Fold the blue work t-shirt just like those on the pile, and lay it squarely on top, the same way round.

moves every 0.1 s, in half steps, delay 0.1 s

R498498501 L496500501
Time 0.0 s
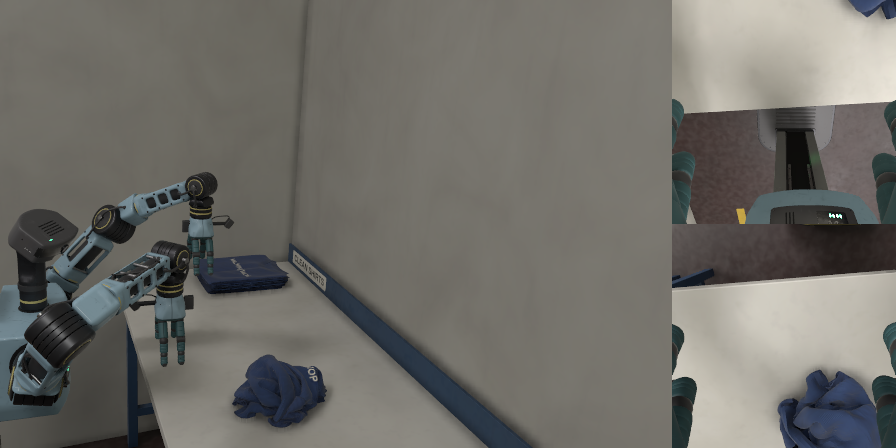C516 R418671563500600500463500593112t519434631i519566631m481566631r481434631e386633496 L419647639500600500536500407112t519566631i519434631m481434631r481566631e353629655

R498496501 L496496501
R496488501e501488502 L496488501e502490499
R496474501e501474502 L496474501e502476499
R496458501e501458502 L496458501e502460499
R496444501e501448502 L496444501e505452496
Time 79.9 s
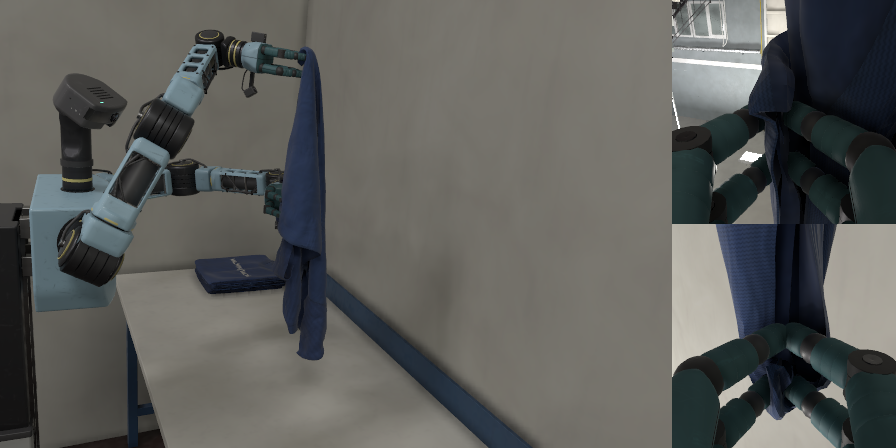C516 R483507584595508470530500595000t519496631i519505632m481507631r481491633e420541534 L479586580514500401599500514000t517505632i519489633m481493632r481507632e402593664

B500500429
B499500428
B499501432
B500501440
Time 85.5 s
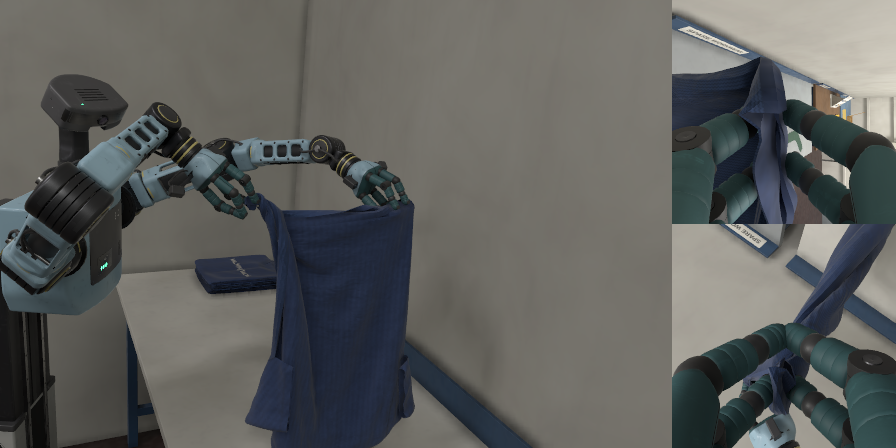C516 R463574530577564501450558565000t519496631i519505632m481507631r481491633e409559457 L542575561574538444517410460000t519505631i519489633m481492632r481505631e433570625

hold
L496498501499500498500
hold
R497498503
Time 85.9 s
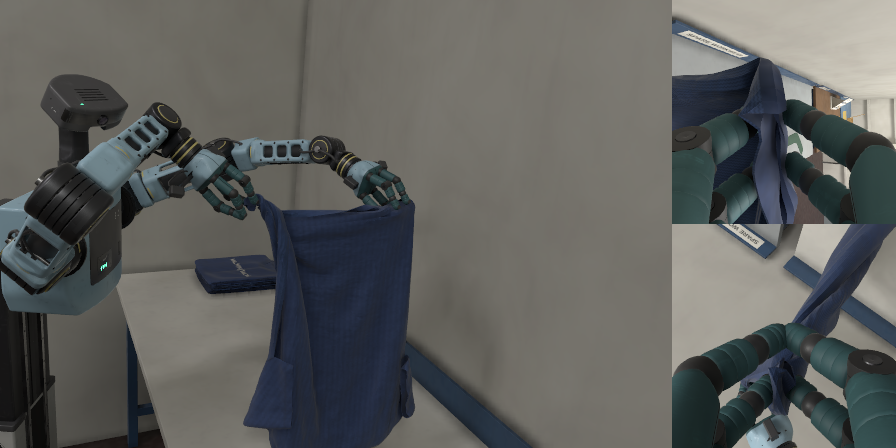C516 R463574530576565502450558564000t519496631i519505632m481507631r481491633e409559457 L542574562574538445516410460000t519505631i519489633m481492632r481505631e433570625

hold
hold
hold
hold
hold
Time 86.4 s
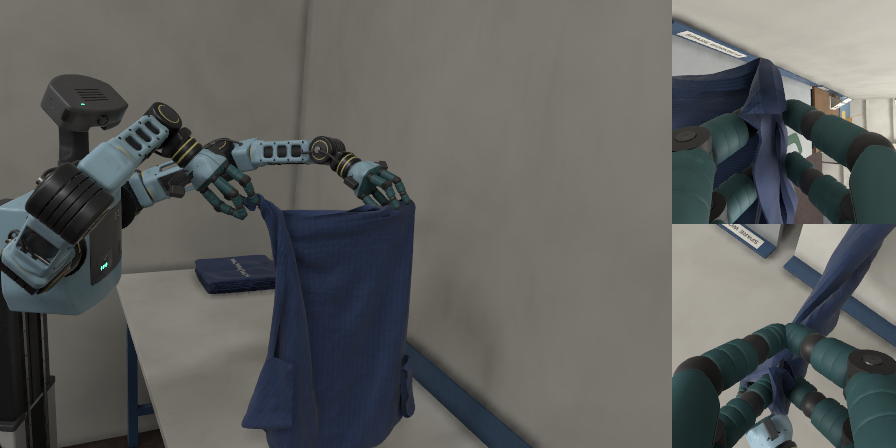C516 R463574531576565502450558564000t519496631i519505632m481507631r481491633e409559457 L542574561574537445516410460000t519505631i519489633m481492632r481505631e433570625

hold
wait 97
R496498501491492499500
R498496501485484500500
R499496498478478500500
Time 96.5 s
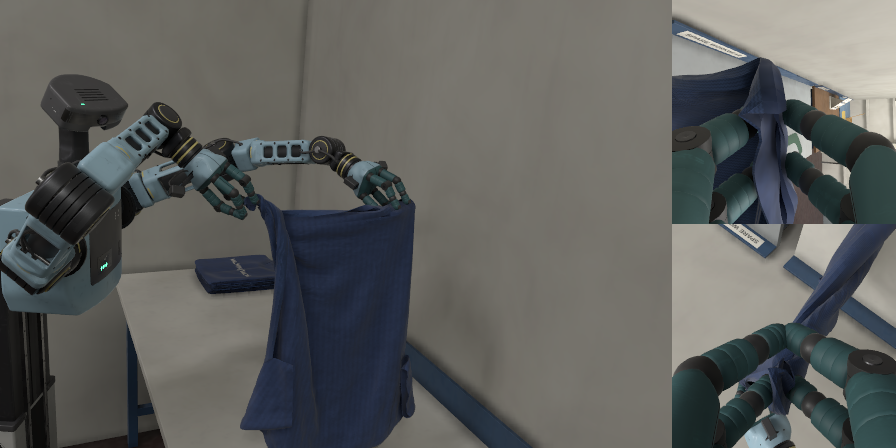C516 R463574531576564502449559562000t519496631i519505632m481507631r481491633e409559457 L542574561574537445516410460000t519505631i519489633m481492632r481505631e433570625

R501496497476476499500
R500496496476474499500
R499496498476474499500
R499496498476474499500
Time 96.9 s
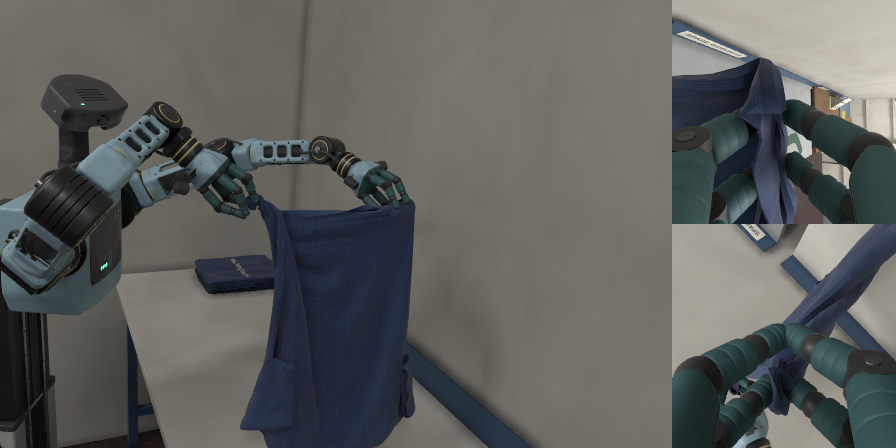C516 R463574530576565504441566547000t519496631i519505632m481507631r481491633e409560456 L542574561574537445516410460000t519505631i519489633m481492632r481505631e433570625

R499496498476476499500
R499494498476476499500
R499494498476476499500
R499496496477476501500
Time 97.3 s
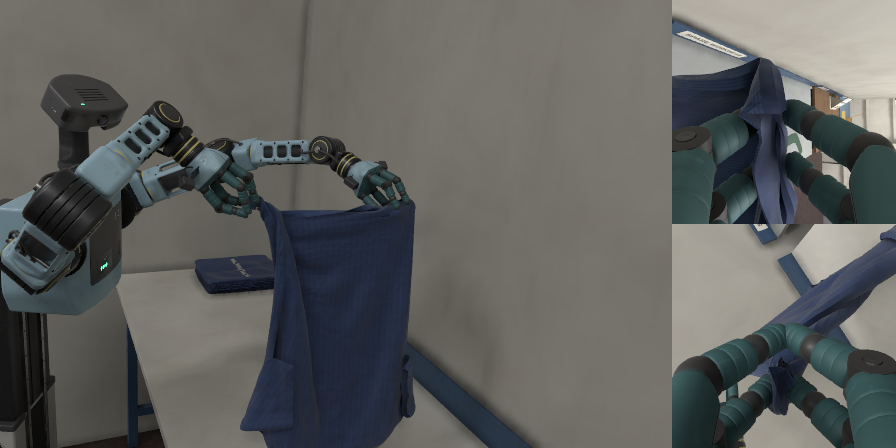C516 R464574530576565505437572529000t519496631i519505632m481507631r481491633e409561455 L542574561574537445516410460000t519505631i519489633m481492632r481505631e433570625

R499496496477474501500
R500496496477474501500
R501496497474474500500
R501496497474476500500e497500497
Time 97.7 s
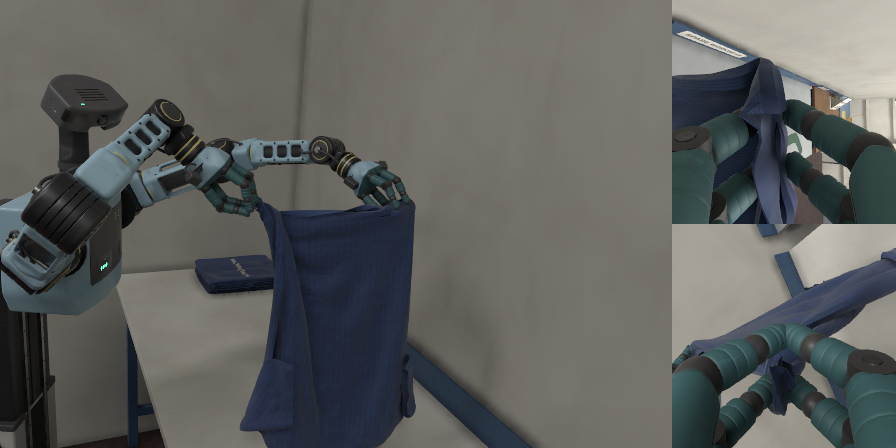C516 R464573529575566507433574510000t519496631i519505632m481507631r481491633e409562455 L542574561574537445516410460000t519505631i519489633m481492632r481505631e433570625

R499496498476476499500 Le500496494
R499496498478474498500
R499496496478472498500 L494498502
R500498494478470498500
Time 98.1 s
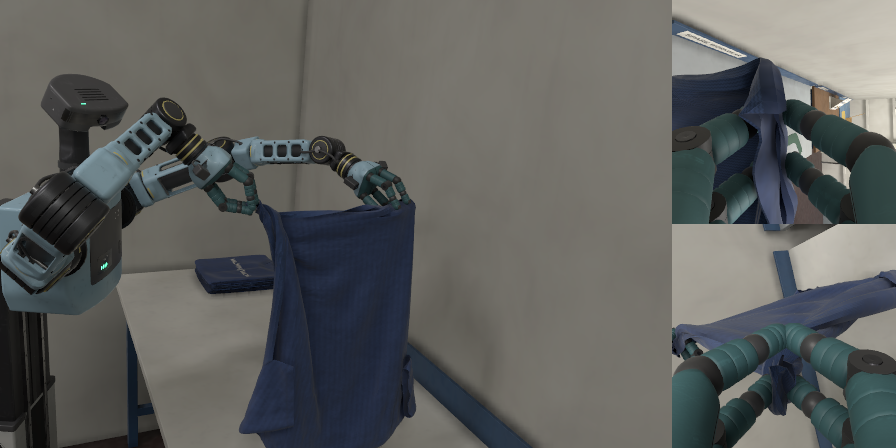C516 R465573528574567509434574491000t519496631i519505632m481507631r481491633e408562454 L542574561574537445516410460000t519505631i519489633m481492632r481505631e433570624

R500498494478470500500
R500498494480470499500
R500498496480470499500
R500496496480470497500
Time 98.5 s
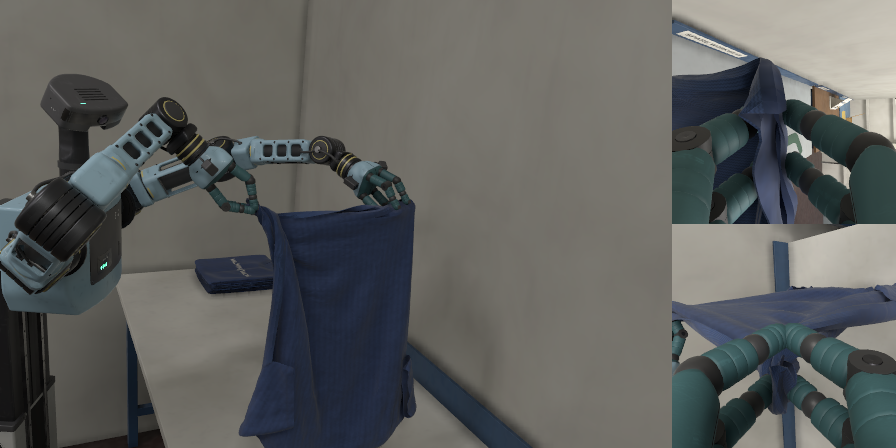C516 R465573527572568513437572472000t519496631i519505632m481507631r481491633e408564452 L542574561574537445516410460000t519505631i519489633m481492632r481505631e433569625

R500496496478470498500
R500496496478470498500
R500498496478470500500
R500498496480470499500
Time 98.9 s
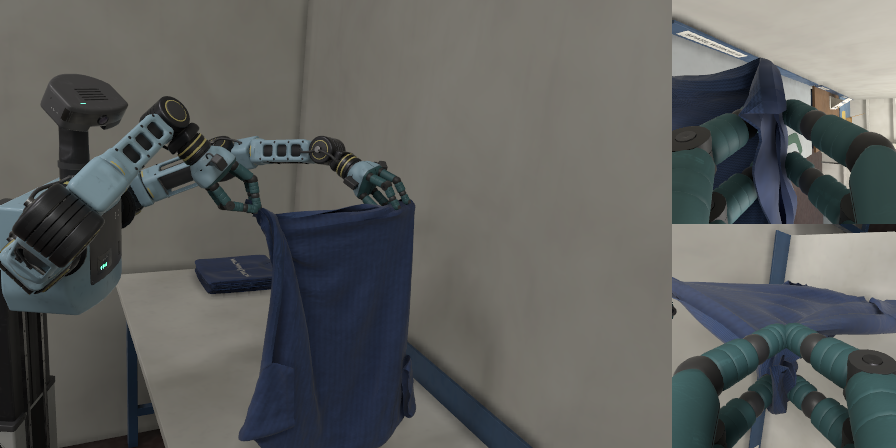C516 R466572526571569517444569453000t519496631i519505632m481507631r481491633e407566451 L542574561574537445516410460000t519505631i519489633m481492632r481505631e433569625

R500498494480472499500
R499498496487480499500
R497498499
hold
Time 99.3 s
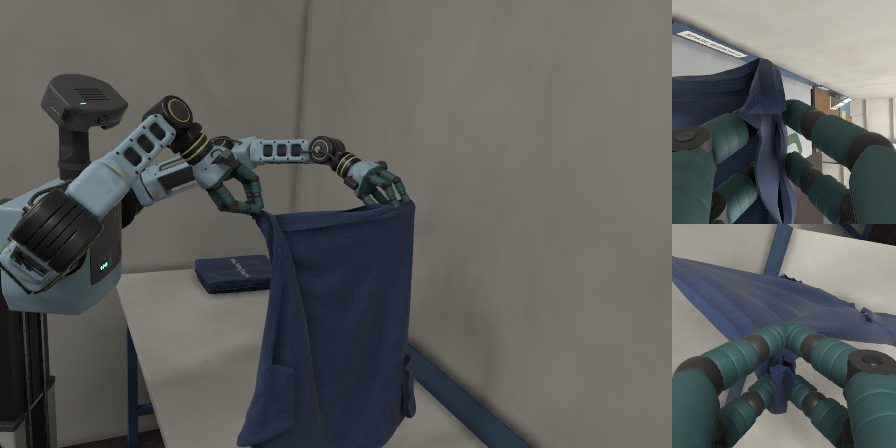C516 R467572525568570520452564440000t519496631i519505632m481507631r481491633e407567450 L542574561574537445516410460000t519505631i519489633m481492632r481505631e433569625

hold
hold
hold
hold
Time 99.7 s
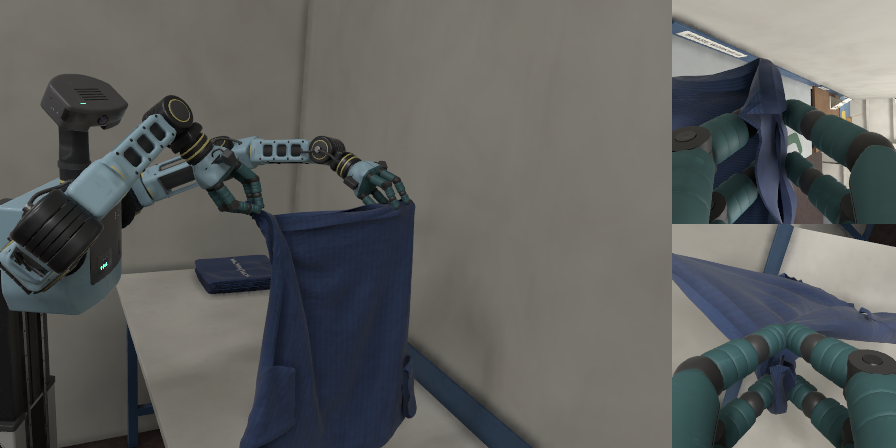C516 R467572525568570520452563439000t519496631i519505632m481507631r481491633e407567450 L542574561574537445516410460000t519505631i519489633m481492632r481505631e433569625

hold
hold
hold
hold
hold
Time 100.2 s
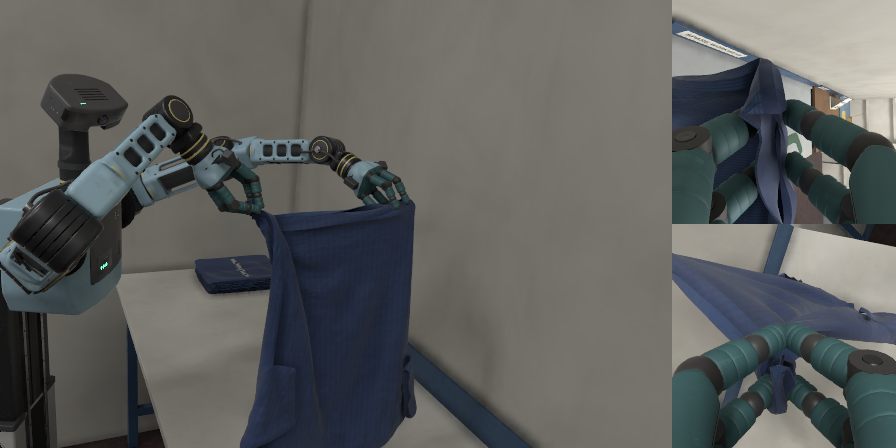C516 R467572525568570520452563439000t519496631i519505632m481507631r481491633e407567450 L542574561574537445516410460000t519505631i519489633m481492632r481505631e433569625

hold
hold
hold
hold
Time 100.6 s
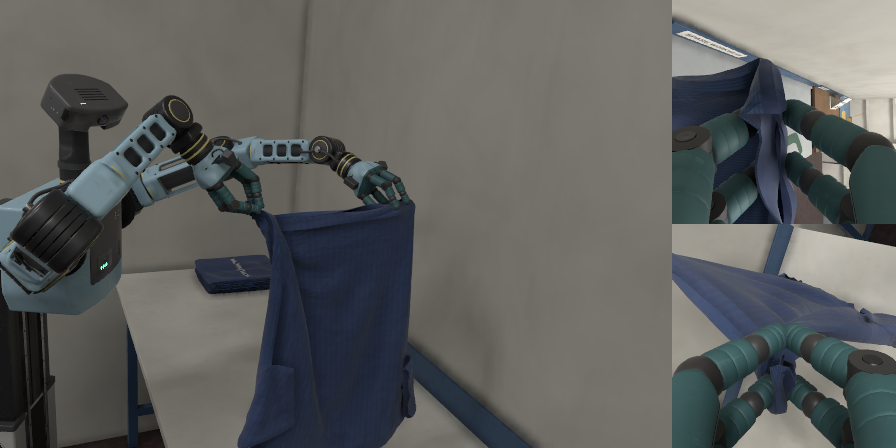C516 R467572525568570520452563439000t519496631i519505632m481507631r481491633e407567450 L542574561574537445516410460000t519505631i519489633m481492632r481505631e433569625

hold
hold
hold
hold
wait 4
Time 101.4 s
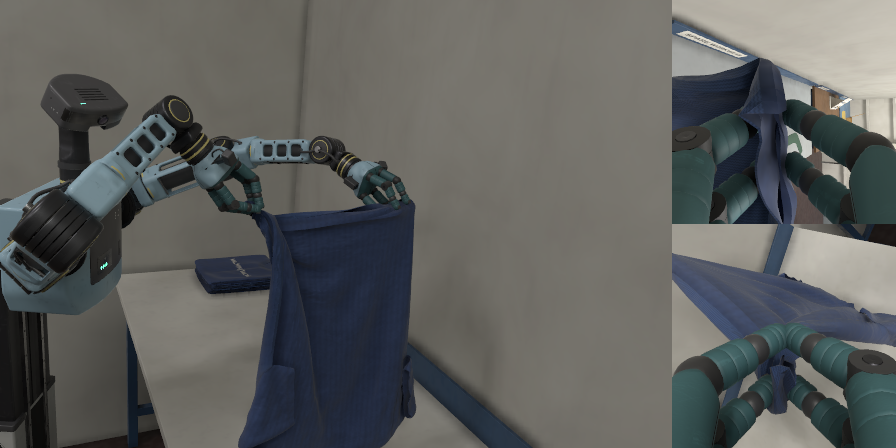C516 R467572525568570520452563439000t519496631i519505632m481507631r481491633e407567450 L542574561574537445516410460000t519505631i519489633m481492632r481505631e433569625

hold
hold
hold
hold
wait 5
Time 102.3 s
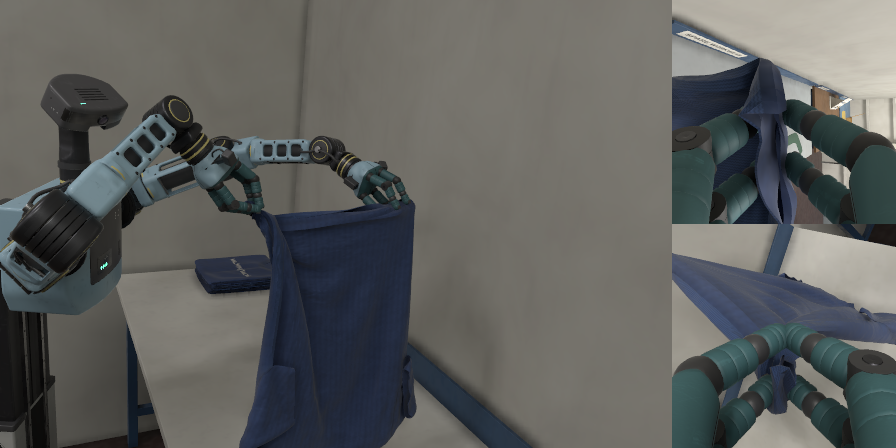C516 R467572525568570520452563439000t519496631i519505632m481507631r481491633e407567450 L542574561574537445516410460000t519505631i519489633m481492632r481505631e433569625

hold
hold
hold
hold
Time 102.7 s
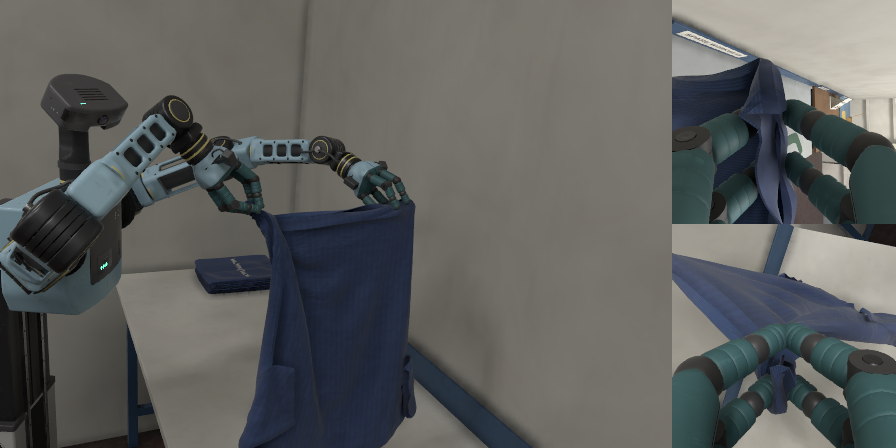C516 R467572525568570520452563439000t519496631i519505632m481507631r481491633e407567450 L542574561574537445516410460000t519505631i519489633m481492632r481505631e433569625

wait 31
R492508507 L492508512
R486518514 L488518520
R485526521 L486526529
R482528524 L483528533
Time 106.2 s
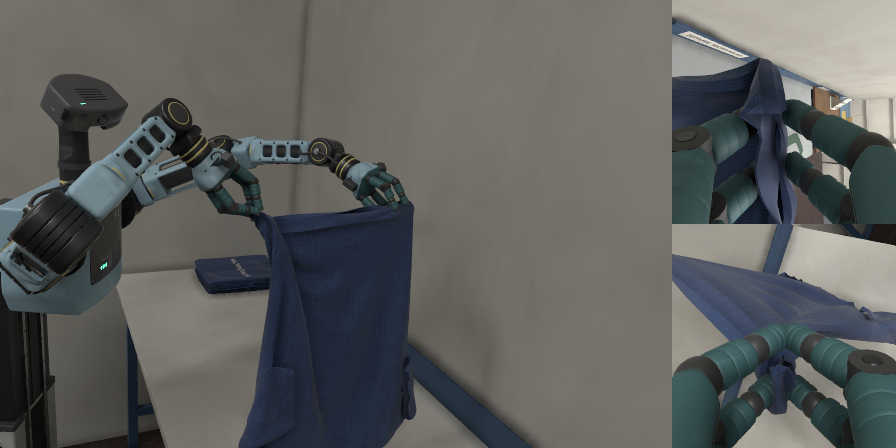C516 R466574526568570520452563439000t519496631i519505632m481507631r481491633e408567450 L541576563575537445515410460000t519505631i519489633m481492632r481505631e432569627

R482528524 L483528533
R482528524498498501500 L483530533
R479534530496496501500 L480536536503500501500
R478540537493496505500e514488518 L477540539507500502500
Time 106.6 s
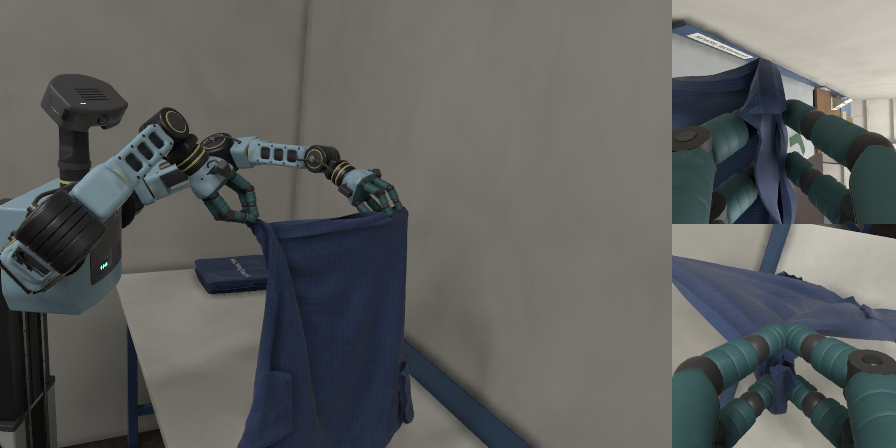C516 R464579530568570520453563439000t519496631i519505632m481507631r481491633e408568450 L539581568575537445515410460000t519505631i519489633m481492632r481505631e431569634

R476544544490494506500 L475544544508500503500
R476546548490494508500 L475544546510500503500
R476546548490494508500 L474546549510500503500
R476546548490494508500 L474546549510500503500
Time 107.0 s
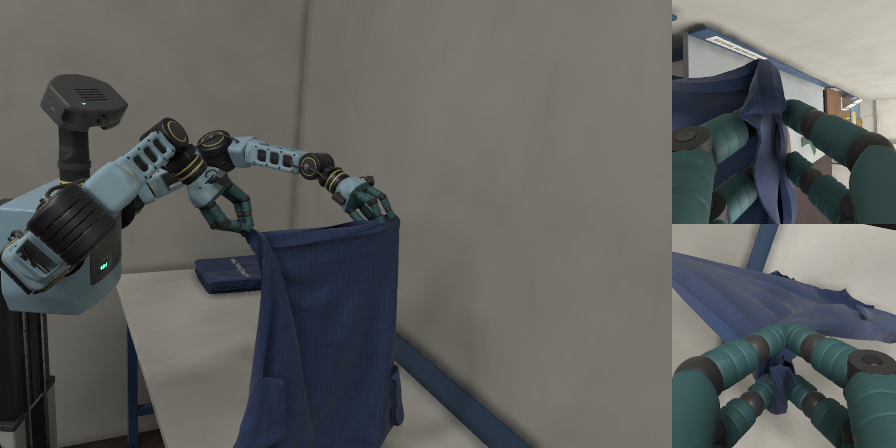C516 R461586537565573518452559434000t519496631i519505632m481507631r481491633e411566454 L536588575574540447517412456000t519505631i519489633m481492632r481505631e428568641

R475546546490494506500 L476546548510500505500
R475546546490492506500 L475546546510500505500
R475546546490492506500 L475548546510500505500
R475546546490494508500 L475546546510498503500
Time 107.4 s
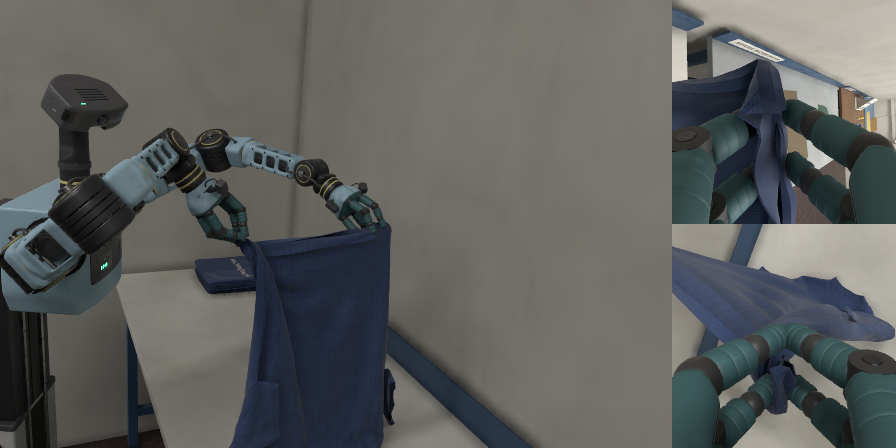C516 R457594544562577516452553430000t519496631i519505632m481507631r481491633e415563460 L532596582574544449518414452000t519505631i519489633m481492632r481505631e425568647

R475546546490494508500 L475546546510498503500
R475548546490494508500 L475546546510498503500
R475548546490492506500e525488552 L475546546510500505500
R477546546490494506500 L475546546510500505500
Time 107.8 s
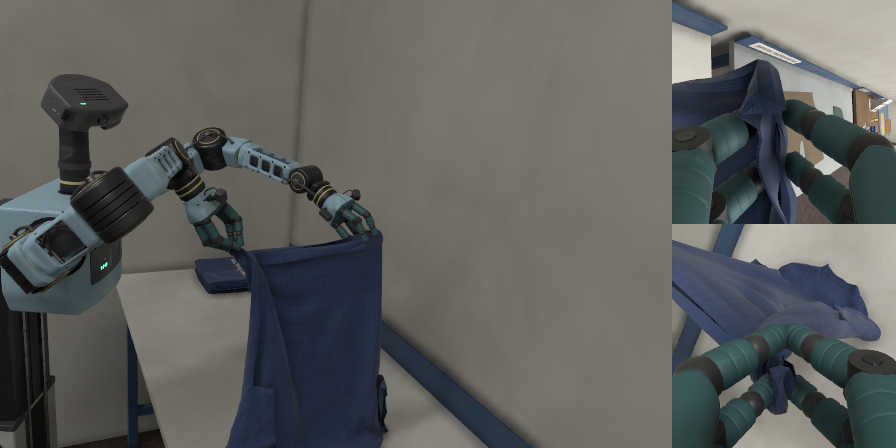C516 R454602552558580513453547425000t519496631i519505632m481507631r481491633e420561467 L529603590573548452520417448000t519505631i519489633m481492632r481505631e422568653

R477546546490494506500 L475546546510500505500
R477546546490494508500 L475548544510500503500
R475546546490492508500 L475546544510500503500e486522531
R475546546490492508500 L475548544510500503500e487528533
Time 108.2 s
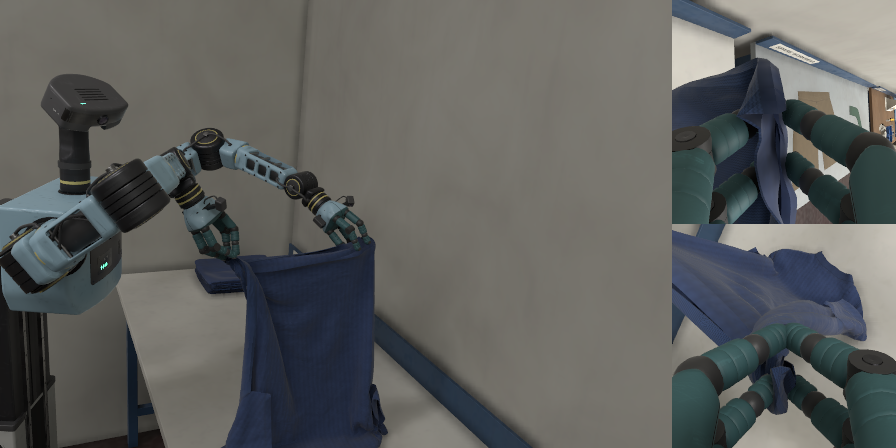C516 R451610559555583510453540421000t519496631i519505632m481507631r481491633e424559476 L525611597572552454521420444000t519505631i519489633m481493632r481505631e419570658

R477546546490494506500 L476546544510500505500e488534535
R476548544490494506500 L476546544510500505500e486536536
R476548544490494506500 L475544544510498503500e486538536
R475548544490494508500 L475546544510498503500e485540534
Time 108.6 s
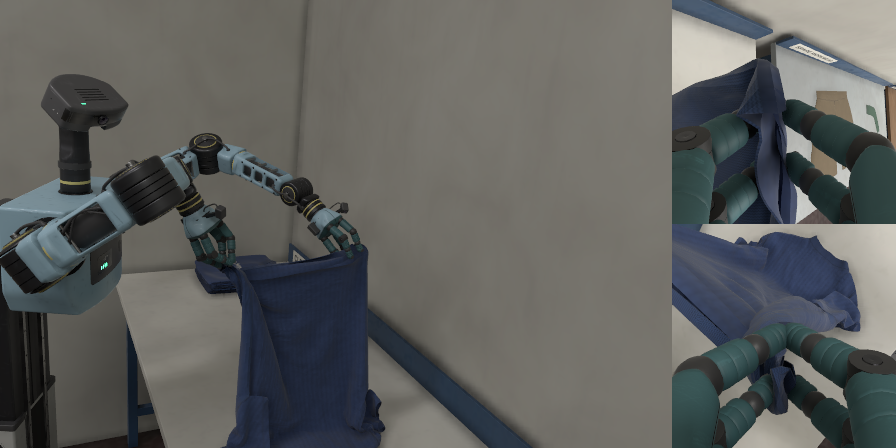C516 R447617567552585506454534418000t519496631i519505632m481507631r481491633e428559487 L522619605571556457523424440000t519505631i519489633m481493632r481505631e416574663

R475546544490494508500 L475546544510498503500e485540532
R476546544490494508500 L476546544510500503500e483534528
R476546544491492506500 L476546544510500503500
R476546544491492506500 L476544544510500503500
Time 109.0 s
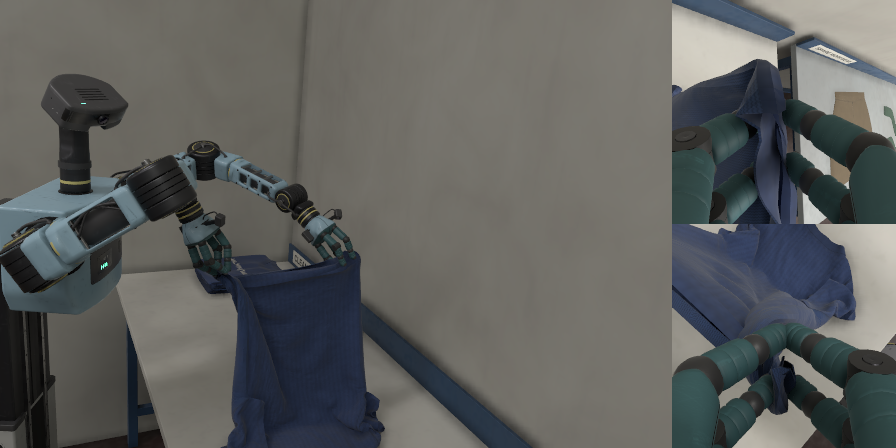C516 R444625574548588503456527414000t519496631i519505632m481507631r481491633e430561498 L518627612571559460525427436000t519504631i519489633m481493632r481505631e413580669

R476546544491492506500 L476546542510500505500e483530522
R476546544490494508500 L476546542510500505500
R476548544490494508500 L476546544510498503500
R478544541490494508500 L478544541510498503500
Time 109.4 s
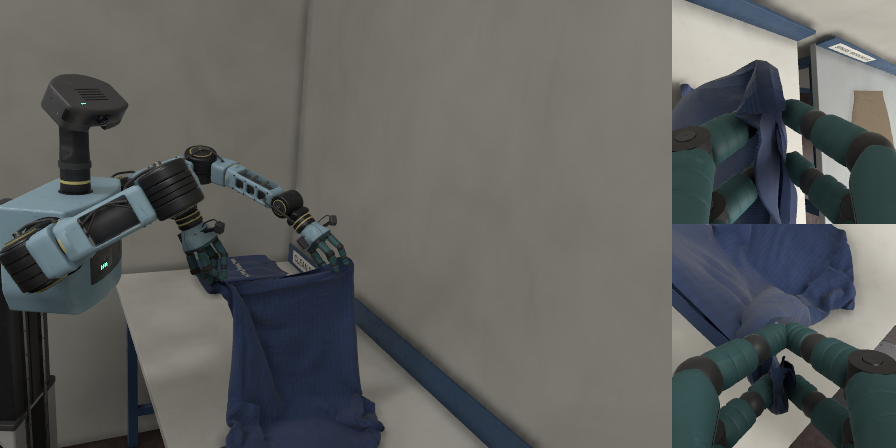C516 R441633582545589500458520412000t519496631i519505632m481507631r481491633e432564508 L515634620569562463526431432000t519504631i519489633m481493632r481505631e409584673

R484532530 L483530528
L488516513
hold
hold
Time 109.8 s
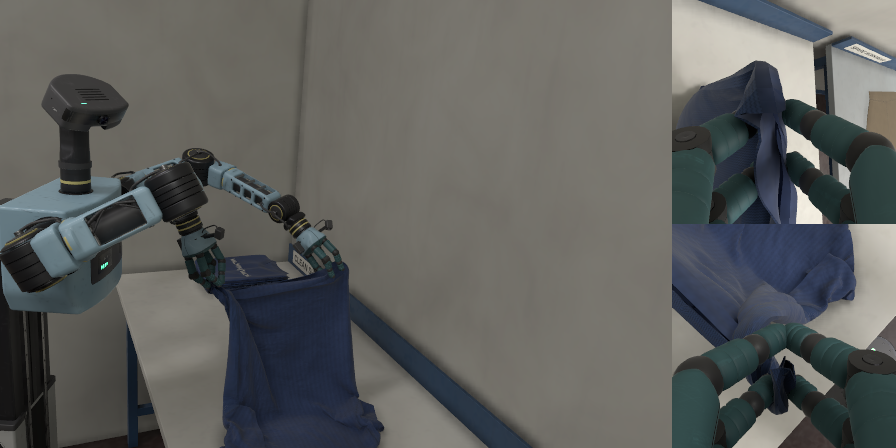C516 R438638587542591497459516410000t519496631i519505632m481507631r481491633e432567516 L512639625569564466527433431000t519504631i519489633m481493632r481505631e407587675

hold
L497498499
hold
hold
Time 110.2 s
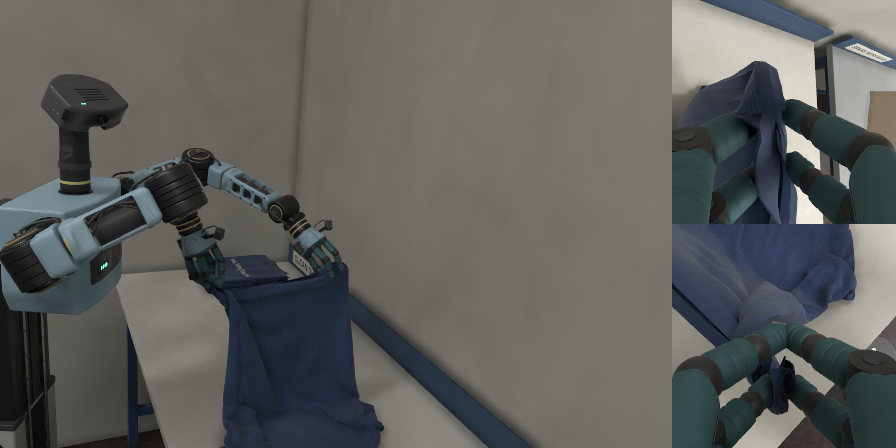C516 R438638587542591497459516410000t519496631i519505632m481507631r481491633e432567516 L512639625569564466527434430000t519504631i519489633m481493632r481505631e407587675

B498504500
B495512500
B490523500
B485533500
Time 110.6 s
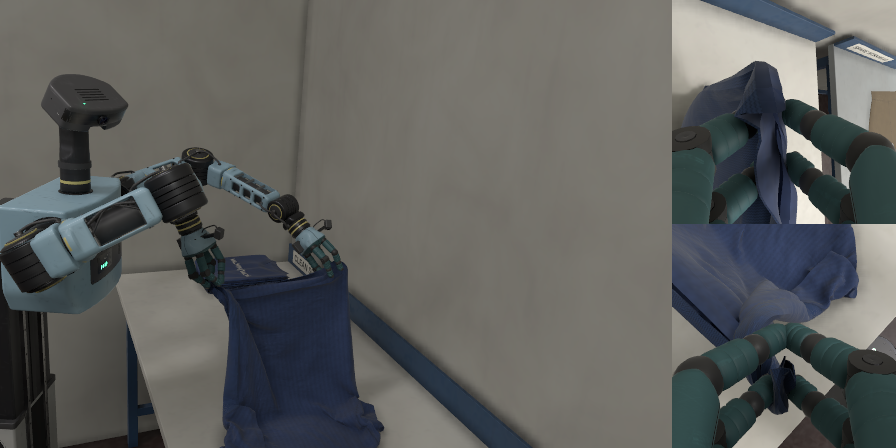C516 R438638589542591498459517410000t519496631i519505632m481507631r481491633e431567519 L511639627569564466527434430000t519504631i519489633m481493632r481505631e406587678

B481542500
B479549500
B477553500
B476554500
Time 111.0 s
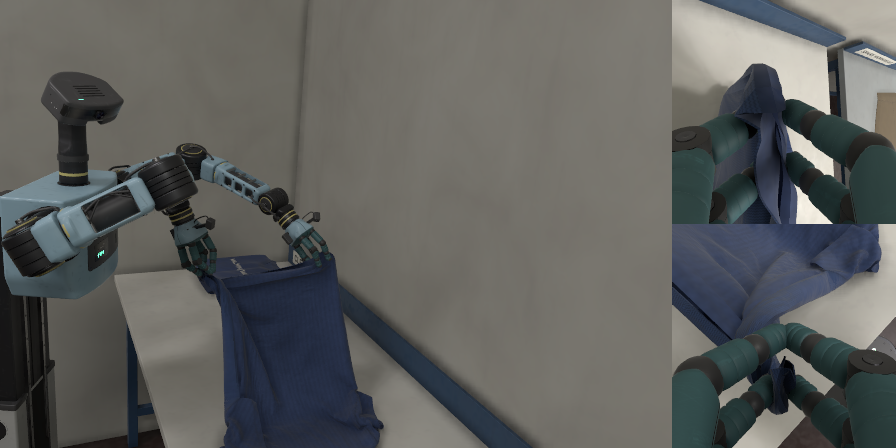C516 R428638608542591497459516410000t519496631i519505632m481507631r481491633e423567535 L502639646569564466527434430000t519504631i519489633m481493632r481505631e398587694

B477553500
B478549500
B480543500
B484536500
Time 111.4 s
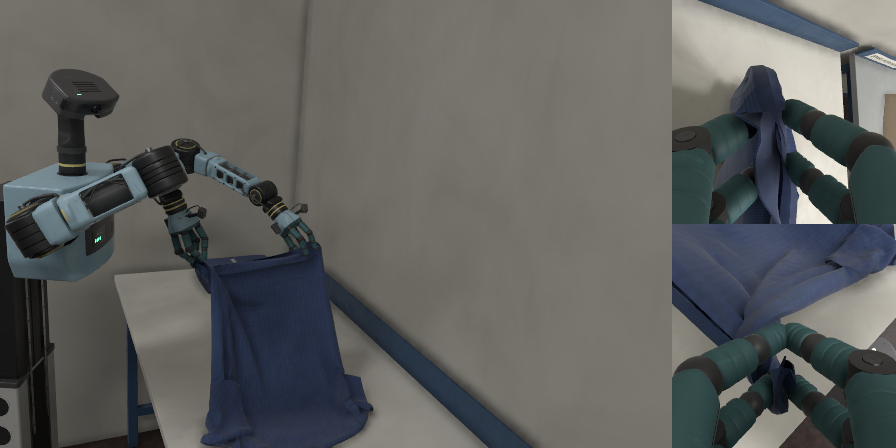C516 R418638630542591497459516410000t519496631i519505632m481507631r481491633e413567557 L492640668569564466527433431000t519504631i519489633m481493632r481505631e388587716

R497498493 B489527500
B493516500
hold
hold
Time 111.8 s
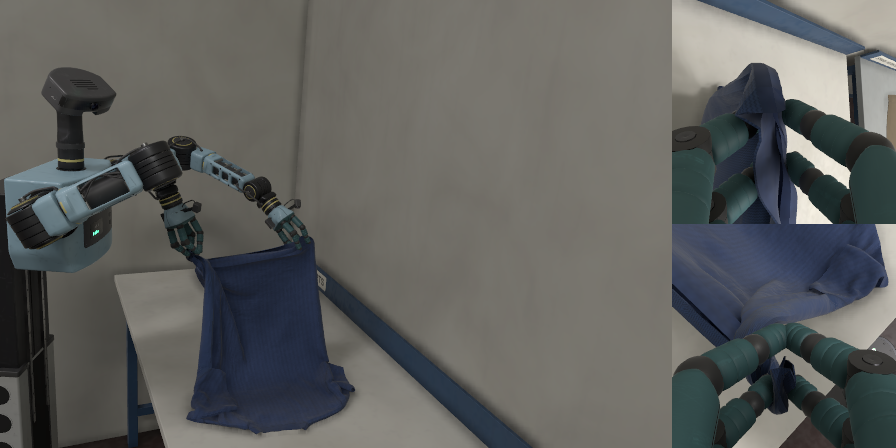C516 R413638640542591497459516410000t519496631i519505632m481507631r481491633e407567568 L487639678569564466527433431000t519504631i519489633m481493632r481505631e383587728

hold
hold
hold
hold
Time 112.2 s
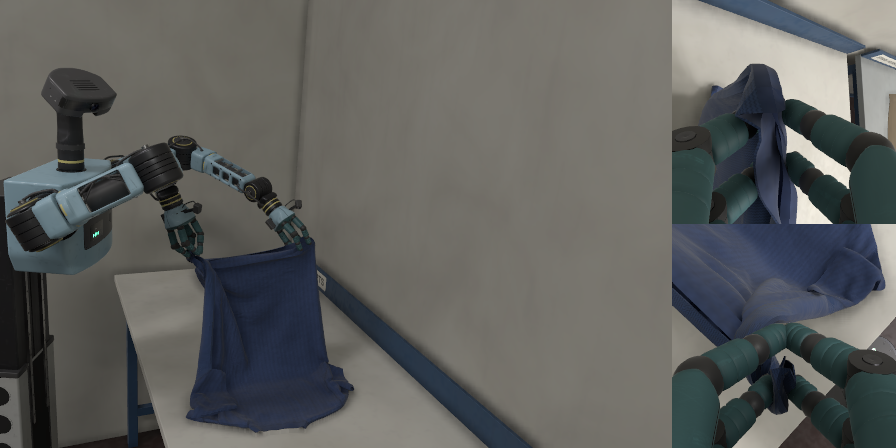C516 R414638638542591498459516410000t519496631i519505632m481507631r481491633e407567569 L488639676569564466527434430000t519504631i519489633m481493632r481505631e382587728

hold
hold
hold
hold
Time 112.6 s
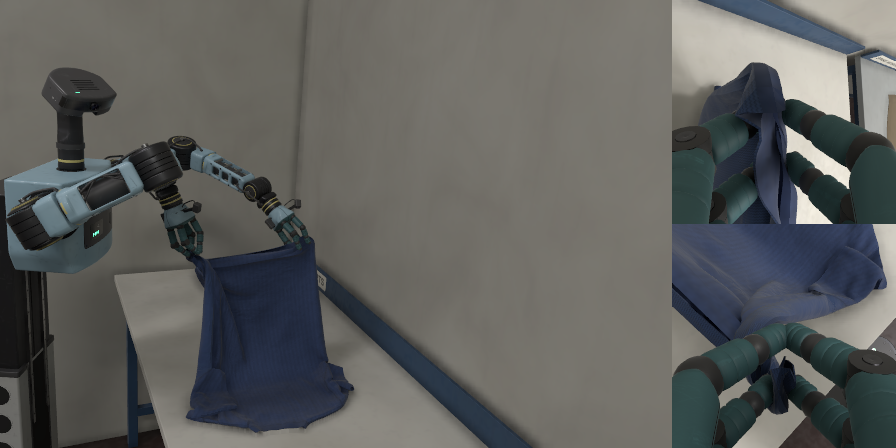C516 R414638639542591497459516410000t519496631i519505632m481507631r481491633e407567569 L488639678569564466527434430000t519504631i519489633m481493632r481505631e382587728

hold
hold
L496498500
hold
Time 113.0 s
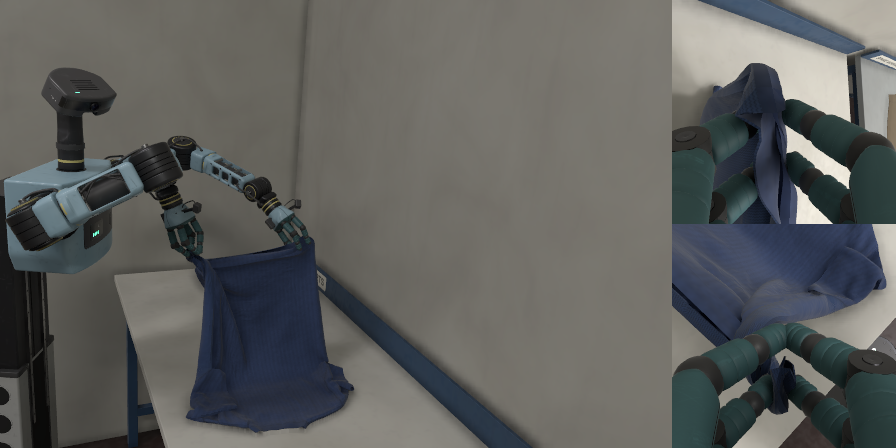C516 R414638639542591497459516410000t519496631i519505632m481507631r481491633e407567569 L488639677569564466527434430000t519504631i519489633m481493632r481505631e382587728

hold
hold
hold
hold
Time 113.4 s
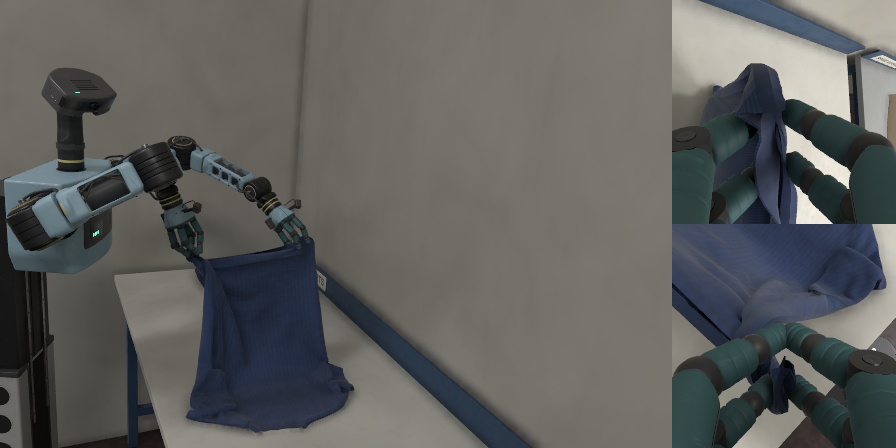C516 R414638639542591497459516410000t519496631i519505632m481507631r481491633e407567569 L488639677569564466527434430000t519504631i519489633m481493632r481505631e382587728

hold
hold
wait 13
R497502499 L497500499
R497510499e501512502 L497508497e504512499
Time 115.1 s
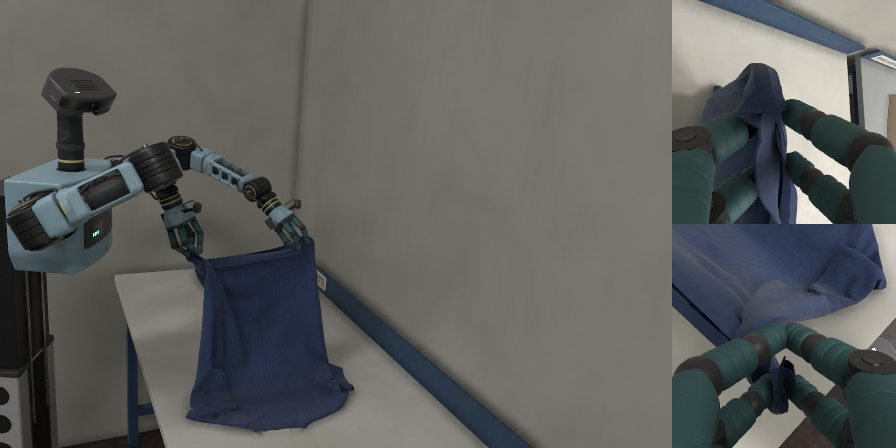C516 R414638639542591497459516410000t519496631i519505632m481507631r481491633e407567569 L488639677569564466527434430000t519504631i519489633m481493632r481505631e382587728

R497524497e501526502 L497522497e504526499
R497538497e500542500 L499538496e504540499
R497552497e501554502 L499552498e504552499
R497564497e501560504 L499564498e506558498
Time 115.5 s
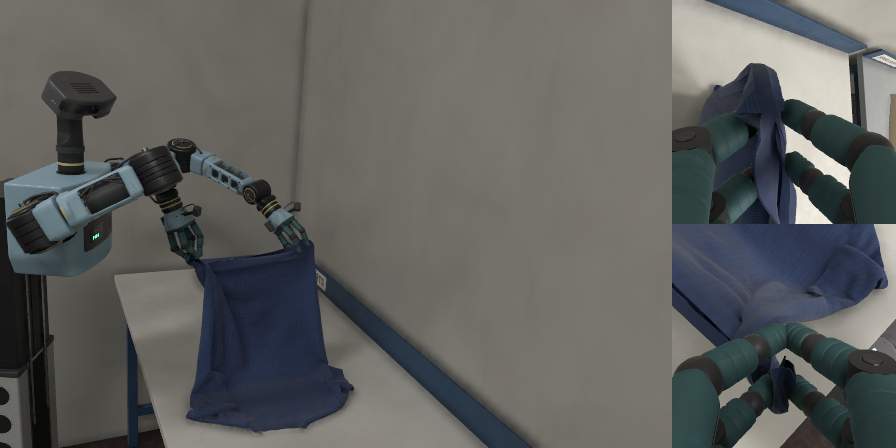C516 R414641639542591497459516410000t519496631i519505632m481507631r481491633e407570569 L488643677569564466527434430000t519504631i519489633m481493632r481505631e382590728

R497564497e501560504 L497564499e504558499
R497560497e501558502 L497560497e504558499
R497556497e501558502 L497554497e502556499
R497552497e500556500 L497550497e502556499
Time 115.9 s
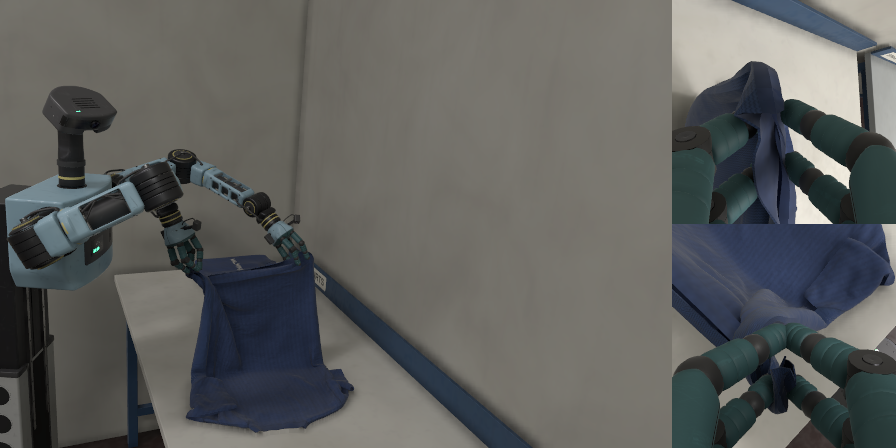C516 R414652639542591497459516410000t519496631i519505632m481507631r481491633e407579569 L488653677569564466527434430000t519504631i519489633m481493632r481505631e382599728

R497552497e500558500 L497552497e502556499
R497556499e501560502 L497556497e504558499
R497554499e501560502 L499554496e504558499
R497554499e500558500 L499554498e504556499
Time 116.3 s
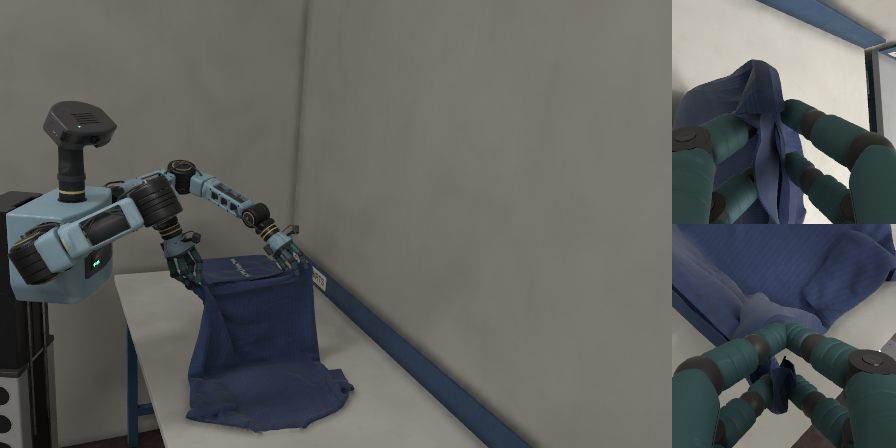C516 R414660639542591497459516410000t519496631i519505632m481507631r481491633e407588569 L488662677569564466527434430000t519504631i519489633m481493632r481505631e382608728

R497554497e500558500 L499554498e504558499
R497556497e500558500 L497554499e502558499
R497556497e500560500 L497556497e502558499
R497558497e500562500 L497556497e502560499
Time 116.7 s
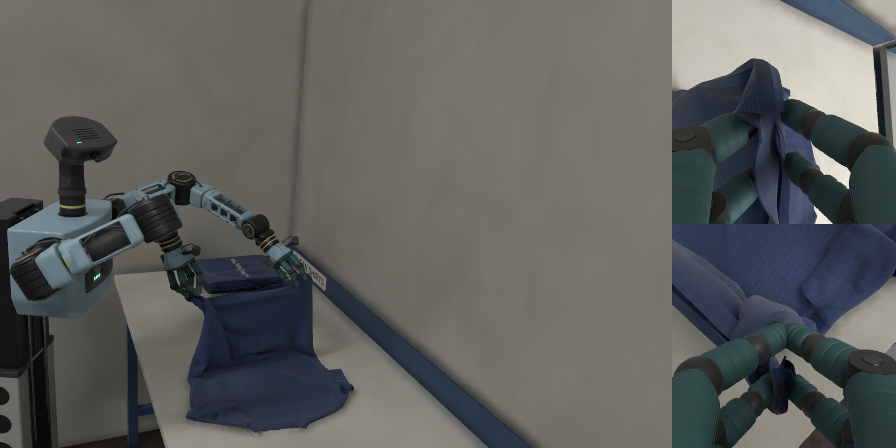C516 R414669639542591497459516410000t519496631i519505632m481507631r481491633e407597569 L488671677569564466527434430000t519504631i519489633m481493632r481505631e382617728

R497554497e500560500 L497554497e502560499
R497546497e499556498 L497544497e500556500
R497532499e499542498 L497532499e502542499
hold
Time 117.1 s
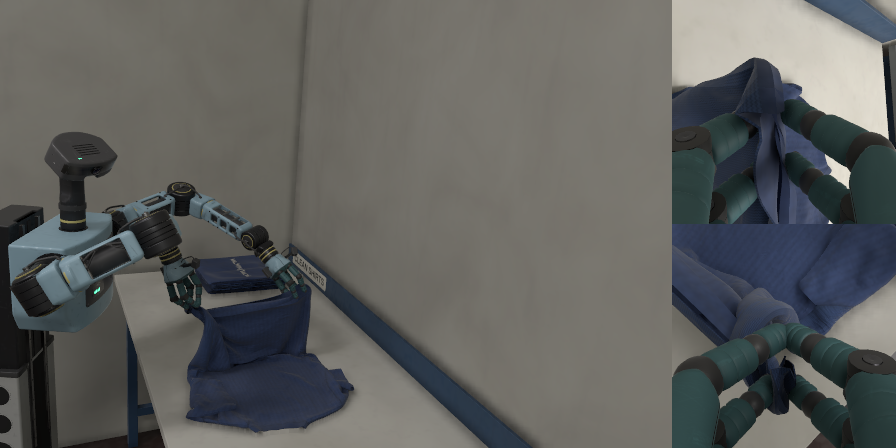C516 R414678639542591497459516410000t519496631i519505632m481507631r481491633e407607569 L488680677569564466527434430000t519504631i519489633m481493632r481505631e382626728

hold
hold
R499500496 L499500496
hold
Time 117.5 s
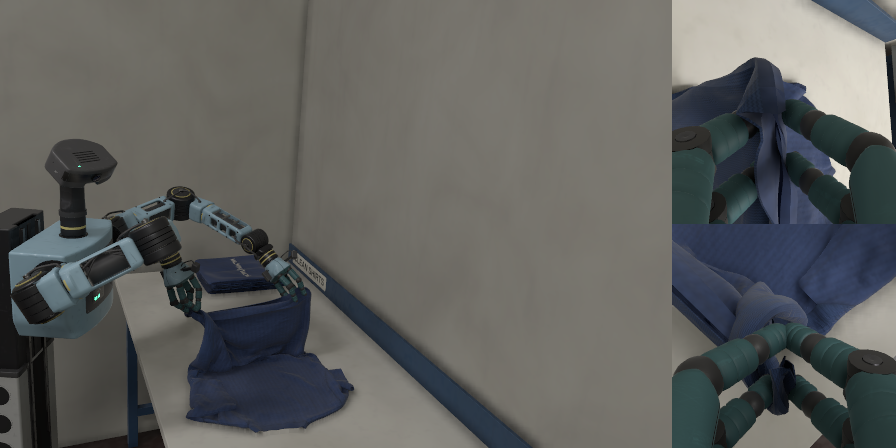C516 R414680639542591497459516410000t519496631i519505632m481507631r481491633e407609569 L488682677569564466527434430000t519504631i519489633m481493632r481505631e382629728

hold
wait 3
B498505500
B493516500
B487529500
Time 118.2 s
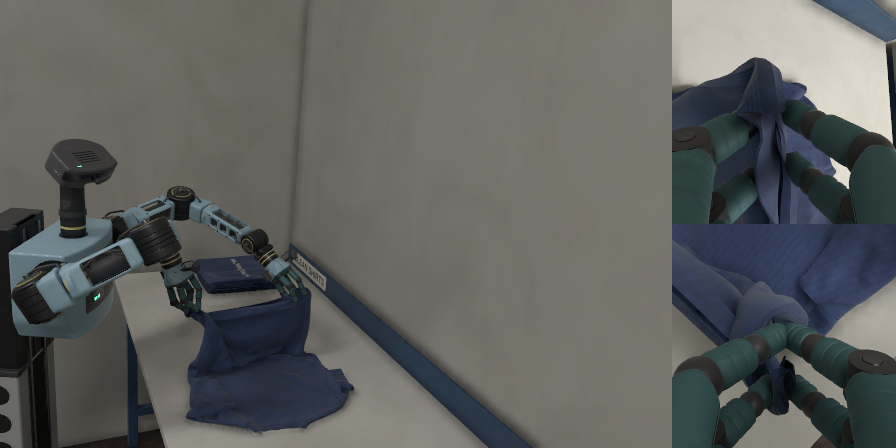C516 R414681640542591498459517410000t519496631i519505632m481507631r481491633e407609570 L487682678569564466527434430000t519504631i519489633m481493632r481505631e382629729

B481540500
B478548500
B476552500
B477551500
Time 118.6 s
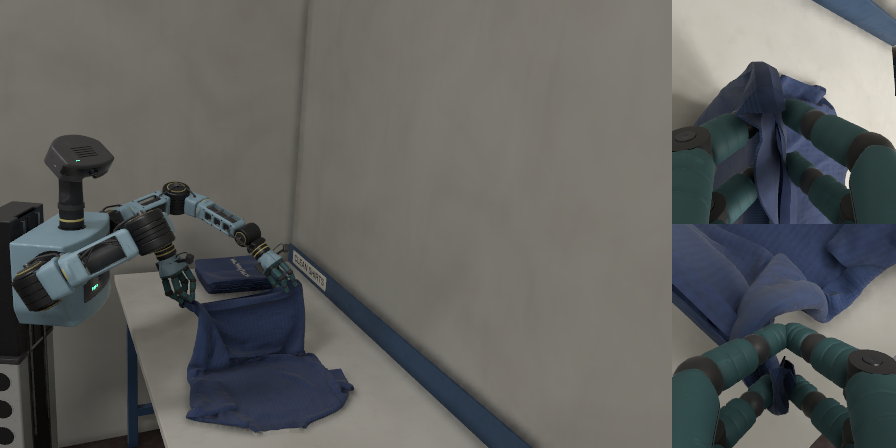C516 R404680658542591497459516410000t519496631i519505632m481507631r481491633e399609585 L478682696569564466527434430000t519504631i519489633m481493632r481505631e374629744

B479545500
B484537500
B489525500
B494512500
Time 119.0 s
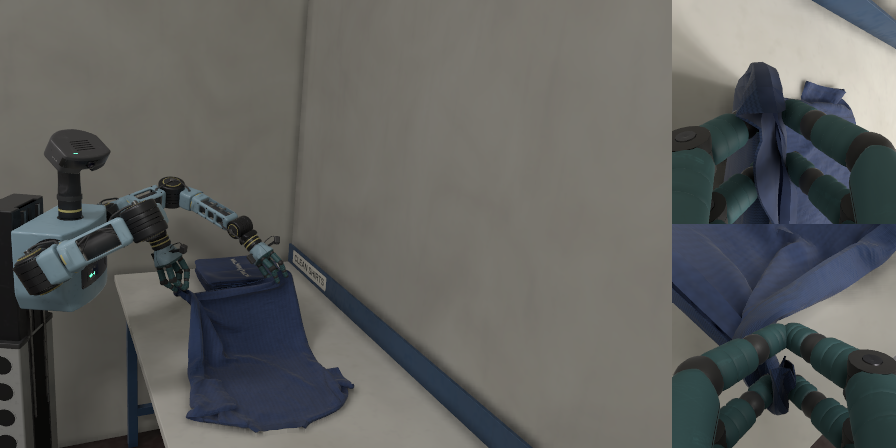C516 R396681676542591497459516410000t519496631i519505632m481507631r481491633e390609604 L470682714569564466527433431000t519504631i519489633m481493632r481505631e366629763

hold
hold
hold
hold
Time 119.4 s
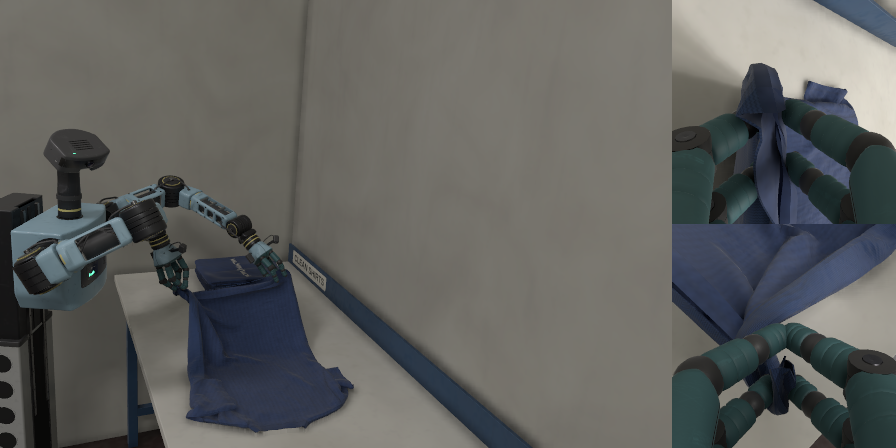C516 R396681676542591498459517410000t519496631i519505632m481507631r481491633e389609606 L470682714569564466527434430000t519504631i519489633m481493632r481505631e364629766

hold
hold
hold
hold
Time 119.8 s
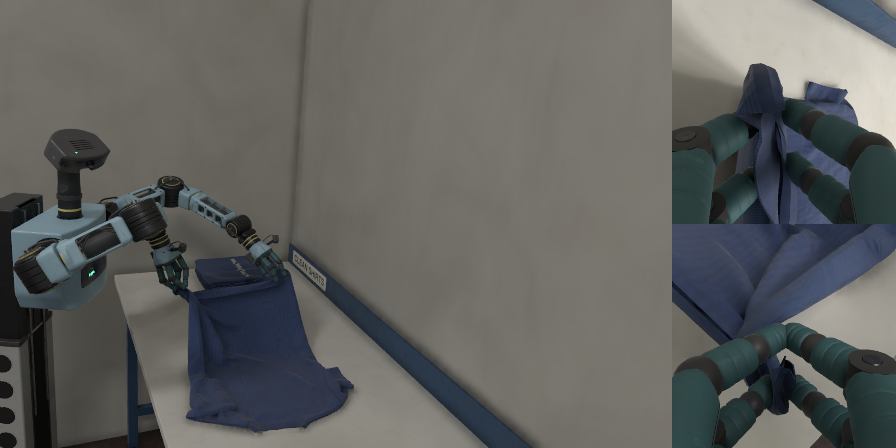C516 R395681678542591497459516410000t519496631i519505632m481507631r481491633e389609607 L469682716569564466527433431000t519504631i519489633m481493632r481505631e364629766

hold
hold
hold
hold
